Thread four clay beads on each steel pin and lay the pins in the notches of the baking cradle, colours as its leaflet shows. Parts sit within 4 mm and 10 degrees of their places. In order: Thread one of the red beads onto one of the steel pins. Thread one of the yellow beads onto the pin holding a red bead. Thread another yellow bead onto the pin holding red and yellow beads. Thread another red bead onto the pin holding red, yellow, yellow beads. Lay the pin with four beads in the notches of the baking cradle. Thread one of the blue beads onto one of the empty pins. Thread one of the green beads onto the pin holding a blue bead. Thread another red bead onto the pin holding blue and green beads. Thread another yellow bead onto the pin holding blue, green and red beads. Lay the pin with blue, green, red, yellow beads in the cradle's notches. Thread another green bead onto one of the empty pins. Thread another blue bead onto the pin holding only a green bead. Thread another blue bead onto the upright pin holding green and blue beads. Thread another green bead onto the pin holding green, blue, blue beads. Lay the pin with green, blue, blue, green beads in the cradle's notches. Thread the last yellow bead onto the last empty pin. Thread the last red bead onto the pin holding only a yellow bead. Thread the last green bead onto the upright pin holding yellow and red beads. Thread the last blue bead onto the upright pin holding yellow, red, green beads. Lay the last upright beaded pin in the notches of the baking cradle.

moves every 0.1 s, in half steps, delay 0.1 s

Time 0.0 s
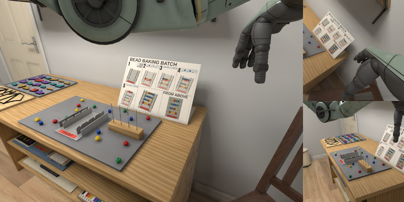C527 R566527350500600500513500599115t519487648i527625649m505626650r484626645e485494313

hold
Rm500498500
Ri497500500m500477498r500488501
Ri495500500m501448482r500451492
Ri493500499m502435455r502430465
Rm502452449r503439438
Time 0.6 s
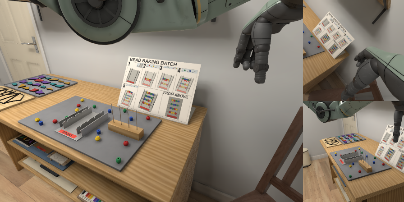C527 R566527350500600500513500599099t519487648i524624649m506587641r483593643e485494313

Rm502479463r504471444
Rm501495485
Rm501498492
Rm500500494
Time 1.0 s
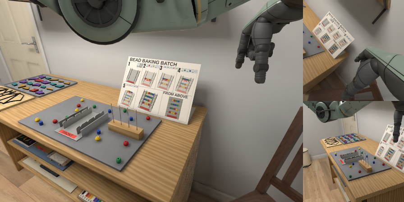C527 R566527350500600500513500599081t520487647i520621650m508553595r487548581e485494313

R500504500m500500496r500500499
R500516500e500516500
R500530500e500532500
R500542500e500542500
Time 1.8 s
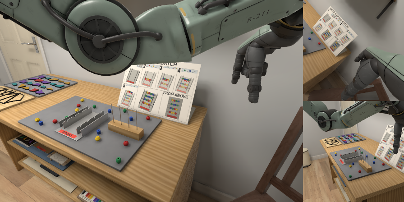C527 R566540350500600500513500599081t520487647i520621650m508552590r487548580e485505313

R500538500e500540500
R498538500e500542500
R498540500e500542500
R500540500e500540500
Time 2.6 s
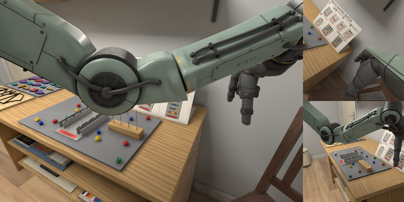C527 R566555350500600500513500599081t520487647i520621650m508552590r487548580e485522313

hold
hold
hold
B497500497
B487500489
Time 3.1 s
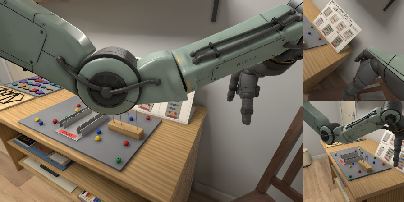C527 R566555350500600500513500599081t520487647i520621650m508552590r487548580e485522313

B473501477
R500498490 B462501467
R499496486 B456501463
B455502462
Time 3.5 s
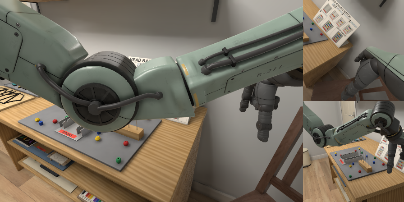C527 R569555329500600499520501598081t520487647i520621650m508552590r487548580e485522297

B459501464
B470501476
B484500487
R501502508
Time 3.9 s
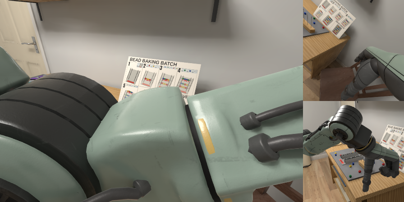C527 R568555293500600501530500596081t520487647i520621650m508552590r487548580e483522270

hold
hold
hold
hold
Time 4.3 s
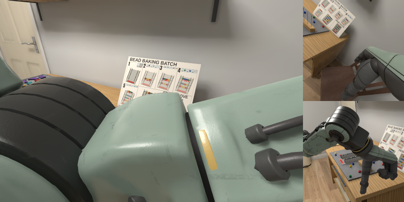C527 R569555293500600500530500595081t520487647i520621650m508552590r487548580e482522269

hold
hold
hold
hold
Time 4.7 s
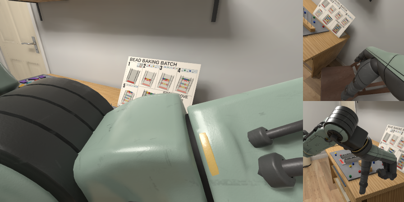C527 R569555292500600500530500595081t520487647i520621650m508552590r487548580e482522269

R497500503i500501500
R484504527t500504501i500497500
R470512554501502502500t500507501i500494500
R458520575t500510501i500491500
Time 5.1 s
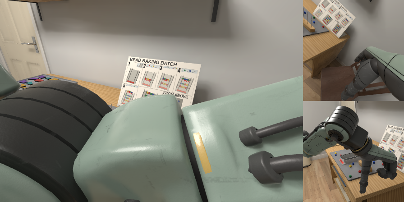C527 R567555294500600500530500595080t520488648i520620650m508552590r487548580e481524270

R450526584501502504500t500510500i500490500
R449528587501504504500t500510500i500490500
R451530588501504504500t500511500i500489500
R451530588503504503500t500511500i500489500
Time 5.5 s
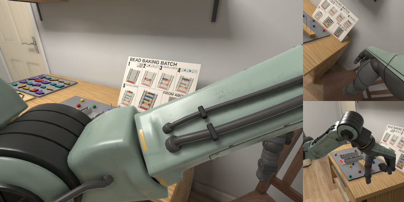C527 R557561312498600500533500595061t520500649i520607650m508552590r487548580e473534279

R450532589503504503500t500511500i500489500
R449532587501502504500t500511500i500489500
R449530587502502506500t500510500i500489500
R451530586504504505500t500510500i500490500
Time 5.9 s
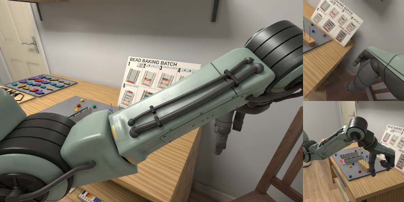C527 R546568332495600501535500594041t520514649i520594650m508552590r487548580e464542288

R451532588503504503500t500510500i500495500
R450532589503504503500t500501500i500499500
R449530587503504503500t500508499i501489498m500500498r500500498
R451532586503504503500t500499500i500498500m500501500r499500500
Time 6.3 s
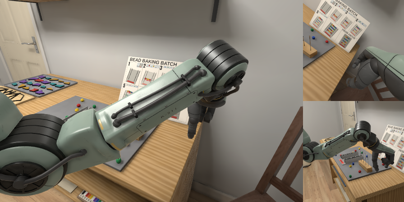C527 R534575352492600503538500593026t520524649i520586650m508552590r487548580e455547295

R451532586503504503500t500504500m500500501
R449532587503504503500t500506499i500497499m500500501r500500501
R451532586501504504500t501517497i502484496m500500496r500500497
R451534586501504504500t500501500i499502500m500500499r501500500
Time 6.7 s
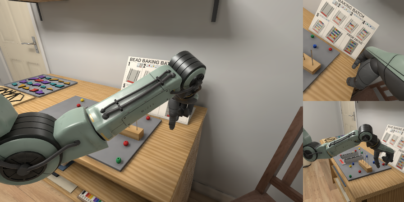C527 R523582372489599505541500591021t520528648i520582650m508553590r486548580e448550302

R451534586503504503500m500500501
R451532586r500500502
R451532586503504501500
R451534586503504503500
